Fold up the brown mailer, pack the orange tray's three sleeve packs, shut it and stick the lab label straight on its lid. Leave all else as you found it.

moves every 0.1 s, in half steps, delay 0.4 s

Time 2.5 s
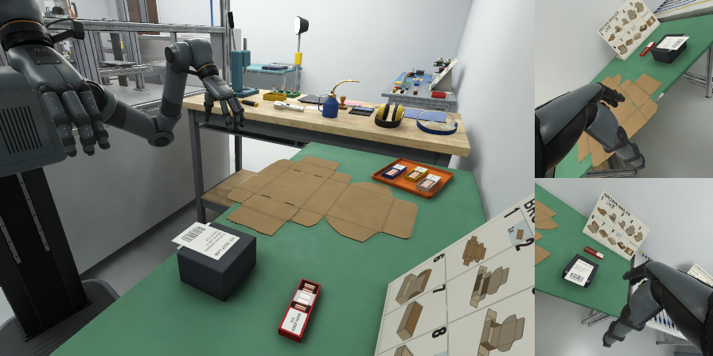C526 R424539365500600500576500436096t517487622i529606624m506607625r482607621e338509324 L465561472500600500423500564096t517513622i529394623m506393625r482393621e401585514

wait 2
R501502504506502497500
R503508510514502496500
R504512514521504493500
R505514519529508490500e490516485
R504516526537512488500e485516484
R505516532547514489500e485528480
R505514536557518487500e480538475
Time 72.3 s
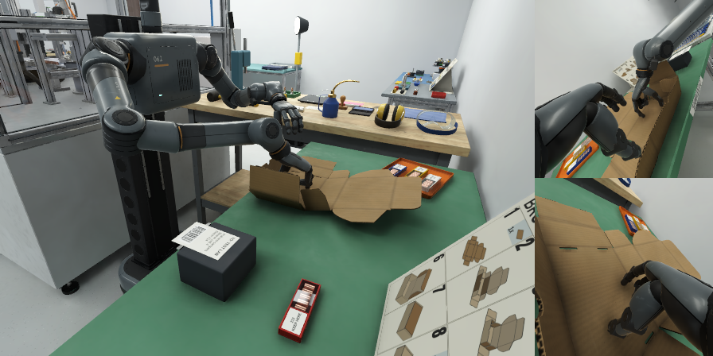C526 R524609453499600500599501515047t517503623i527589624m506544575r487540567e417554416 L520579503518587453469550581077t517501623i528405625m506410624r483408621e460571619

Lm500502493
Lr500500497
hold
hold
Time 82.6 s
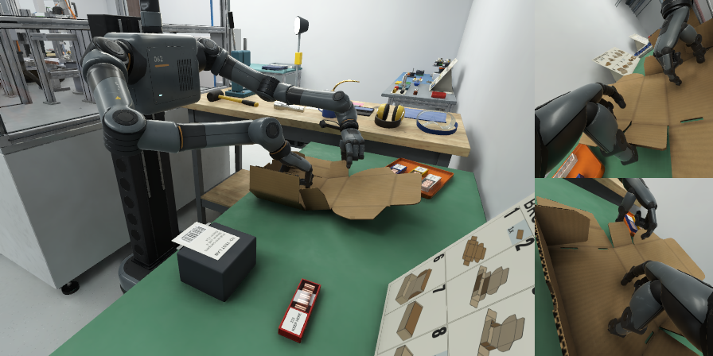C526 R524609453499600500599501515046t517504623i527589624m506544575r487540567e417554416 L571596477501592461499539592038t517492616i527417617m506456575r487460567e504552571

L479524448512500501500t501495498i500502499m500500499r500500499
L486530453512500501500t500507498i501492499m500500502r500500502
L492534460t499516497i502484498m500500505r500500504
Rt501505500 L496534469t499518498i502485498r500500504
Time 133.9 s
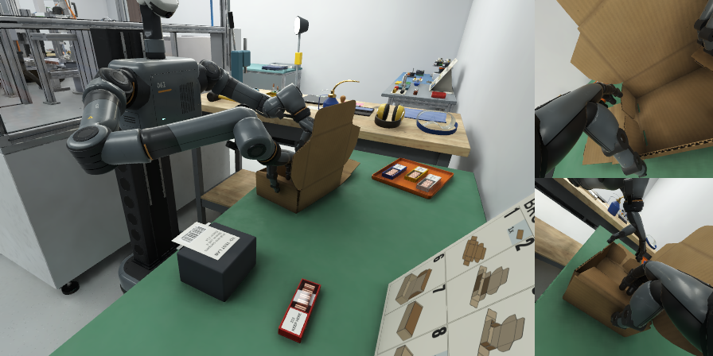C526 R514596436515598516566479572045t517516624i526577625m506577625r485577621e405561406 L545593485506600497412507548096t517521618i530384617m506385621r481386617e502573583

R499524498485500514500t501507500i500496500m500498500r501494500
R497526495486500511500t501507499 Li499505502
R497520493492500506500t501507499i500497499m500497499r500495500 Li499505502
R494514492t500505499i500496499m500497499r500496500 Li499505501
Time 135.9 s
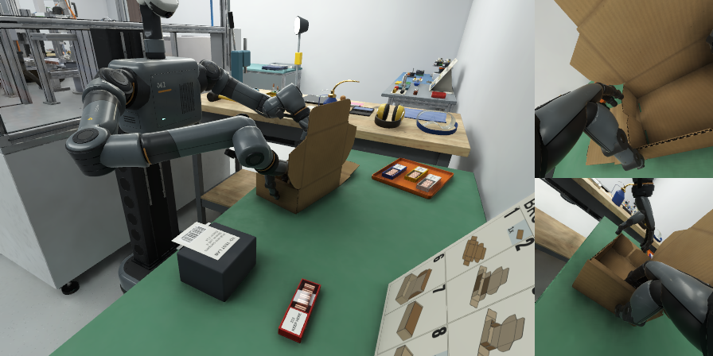C526 R511603433509599509568487572019t517532622i525566624m506567624r486567621e404561406 L545592485506600497412507547096t517514620i530388620m506391623r482394621e502573583

Rt501511496i499492498m500496499r500499500 Li500503502
Rt501511496r500499500 Li500504503
Rt501511497i499492498m500497500r500498500 Li499505503
Rt502513495i499491497m500496499 Lt500497501i499507503m500502501r500503502
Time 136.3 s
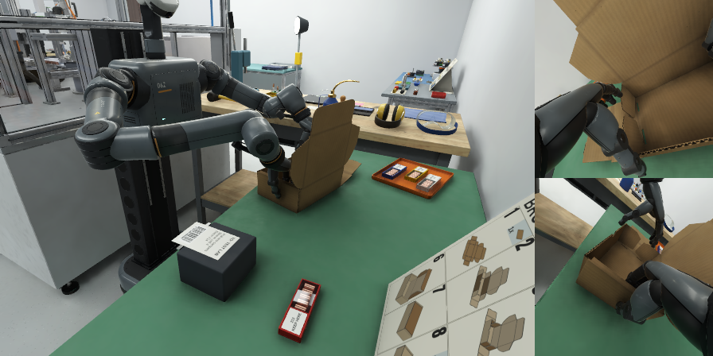C526 R512603434500600499569501572009t517537621i525562624m506563623r486566620e409558406 L545593485506600497412506548096t517521618i530383617m506386620r481386616e502573583

Rt502515495i499490497r500498500 L502506499t500494502i499507503m500501500
Rt502516494i499489496m500495498r500498500 L504508498t500487504i499510504m500503501r500502501
Rt502517493 L503508496t500481505i499514505m500505501
Rt503518493i499487496m500494498r500498499 Lt501474506i499518506m500507502r500504502
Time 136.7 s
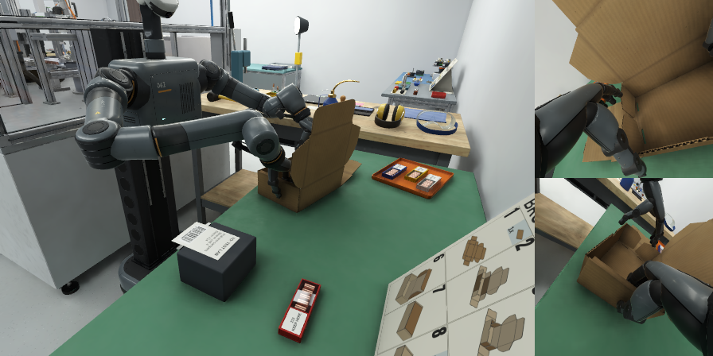C526 R511603433499600499569501572005t517539621i525560624m506561623r486564620e409558406 L545593485506600497412507548096t517521617i530383618m506386620r481385617e501573583

Rt503519492i499487495r500498499 Li499516505m500505501
Rt503520492i499486495m500494498 Lt502484503i499513504
Rt502522491i499484494m500493498 L502500499t501501500i501500500m500498499r500499500
L498490501t501515497i501493498m500497500
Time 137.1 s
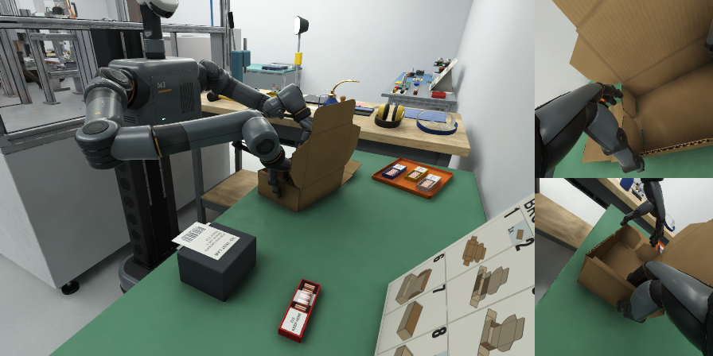C526 R512603434499600499569501572004t517539621i525559624m506560623r486562620e409558406 L545593485506600497412507548096t515514620i530386619m506389621r481388618e502573583

Rt503524489i499482493m500492497r500499500 L496484502t501527493i502484494m500490497r499493495
Rt503525488i498480492m500491496 L499482503t500527492i502483492m500488495r499493495
L499472503r499492494
Rt503527487m500490496r500499500 L499462503t500508496m500495497r499494496
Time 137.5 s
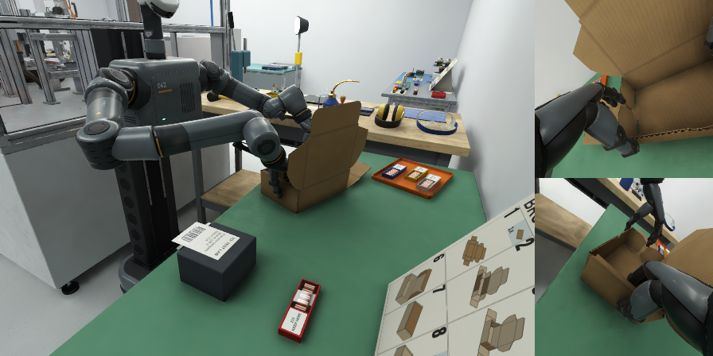C526 R512603434499600499569501572004t517539622i525560624m506559624r486560619e409558406 L545594485504600498412505548082t516495624i528400624m506393622r482391620e502573583

L495460504
Rt504529485i498479491m500490495r500498500 L492462506
L495476504
hold
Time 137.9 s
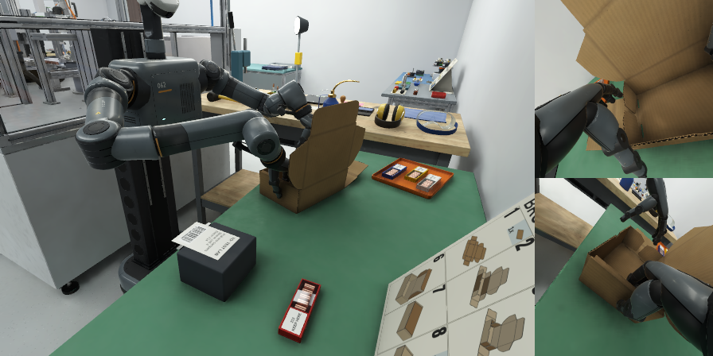C526 R512603434499600499569501572003t517540622i525559625m506559624r486560619e409558406 L545589485504600498412505548096t517524617i530382616m506381618r481383615e503572582

L500500500
hold
hold
Lt500501500i500502502m500501501
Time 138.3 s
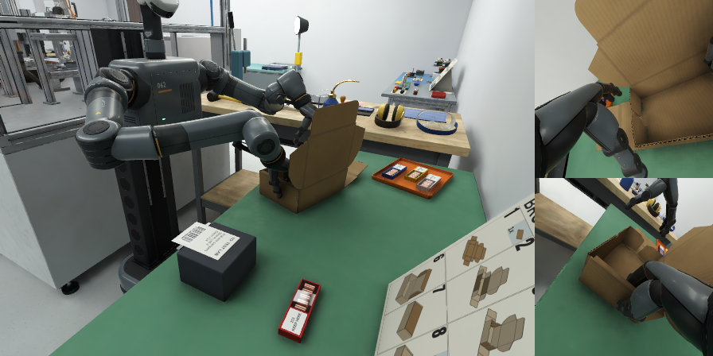C526 R512603434499600499569501572003t517540622i525559625m506559624r486559620e409558406 L544582486504600498412505548096t517525616i531381615m506379616r481380612e504569582

Lt500497502i499506505m500504503r500502502
Lt500492504i499511507m500509505r501507505
Lt500489505i499511506m500511506r501507505
Lt500491504i499508504m500509505r501508505
Lr501508504
hold
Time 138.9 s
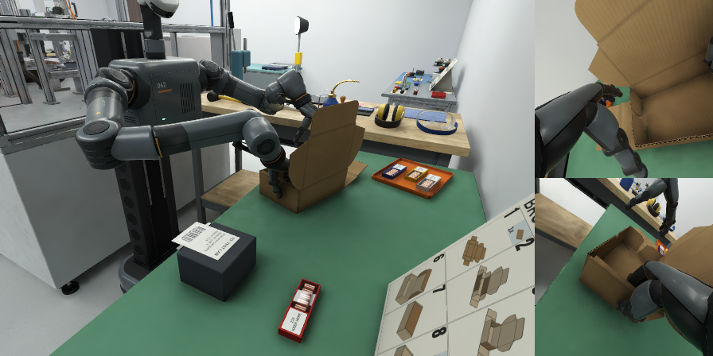C526 R512603434499600499569501572003t517540622i525559625m506559624r486559620e409558406 L544582486504600498412505548096t517524617i530384618m506382618r481381614e504569582

Rm500489495r500498499
L497500499499502498500t500497501i500503501m500504500r500505501
R500500500500498500500 L489496492495510498500t500493502i500501500m500501500r500505501
R500500500500496500500 L480494485492520497500t500486503i500504501m500503500r501506500
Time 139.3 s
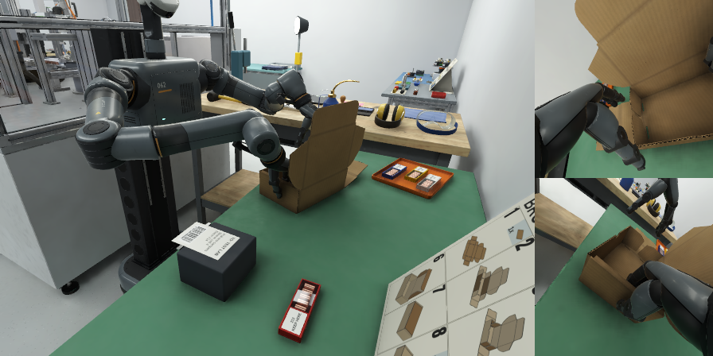C526 R512603434499600499569501572003t517540622i525559625m506559624r486559620e409558406 L544582486504600498412505548096t517514622i529394624m506392624r482391620e504569582

R500500500500494500500 L468492480488528497500t500492501i500503500m500505500
R500500500500492500500 L460492477486532498500t499493499i500504499m500510500r501506500
R498500501498490501500 L456490477487530495500t499492499i499506498m500513500r501510500
R498500501498488501500 L454490478486530494500t500490499m500513500r501512500
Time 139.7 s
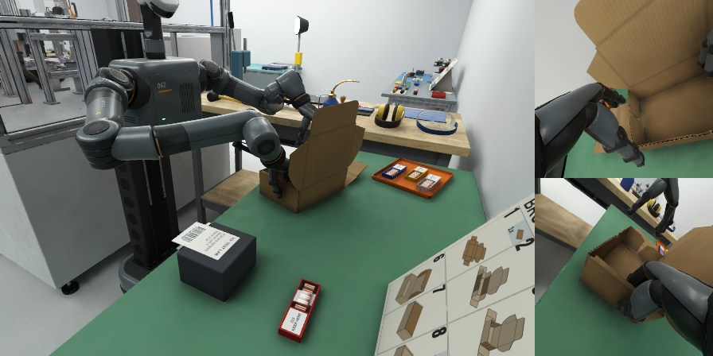C526 R512603434499600500568501573003t517540622i525559625m506559624r486558620e409558406 L542581484505600495415507552096t517509623i529399625m506394624r482397621e503570582

R500500500500486500500 L453488476484528494500t500488500i499508499m500512500r501512500
R500500500500486500500 L454490474485528496500t500488500i499511500m500512500r501512500
R500500500500484500500 L452494470485530496500t500488500i499513500m500512500r501512500
R500500500500484500500 L450498466484530494500t500490500i499513500m500512500r501512500e494510505
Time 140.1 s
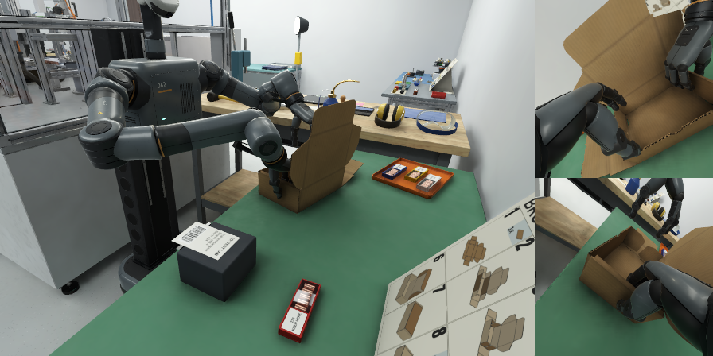C526 R512603434499600499563501577003t517539622i525559625m506558624r486558619e410558407 L533579479506599484430516569073t517496623i528408625m506407624r483407621e501572586

R500500500500486500500 L450502462483534493500t500491500i499512500m500512500r501512500e494510501
R500500500498488501500t504528486m500489494 L448506456483538493500t500492500i499512500m500512500r501512500
R500500500498490501500 L447510450482542491500t500492500i499511500m500510500r500505500
R500502500500490500500 L449516445481546489500t500491500i499506500m500506500r500505500
